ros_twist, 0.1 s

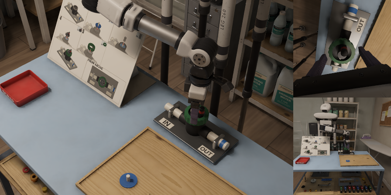R 515 354 106, 1 0 -100, 87 49 0, 90. Base. Camera 1258 893 1018, -51 -52 -69, -71 70 -1

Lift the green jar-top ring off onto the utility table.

twist: {linear: {x: 0.003, y: -0.004, z: -0.045}, angular: {x: 0.00, y: 0.00, z: 0.00}}
gripper: {position: 0.090}
cmd_vel: {linear: {x: 0.000, y: 0.000}, angular: {z: 0.00}}
